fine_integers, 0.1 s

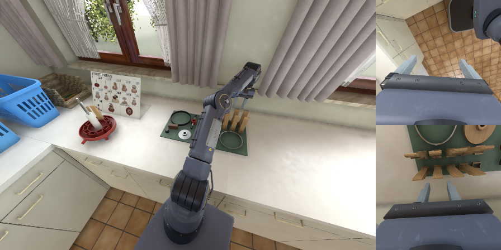R -1 -800 172, 0 1 -100, 98 19 0, 42. L 450 161 384, -1 0 -100, -97 26 1, 110. Base. Head -64 46. Camera 7 -75 663, 30 -62 -72, -90 -44 0
-70,-80026,17192,-19983,-24219,-96,4221,45009,16138,38413,19081,-24867,-58,11000,0,0,0,-11157,8038

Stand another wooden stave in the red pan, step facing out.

-69,-79965,15395,-19965,-24238,-93,4221,45013,16135,38414,19077,-24863,-56,11000,-7,-2,1,-11178,8038
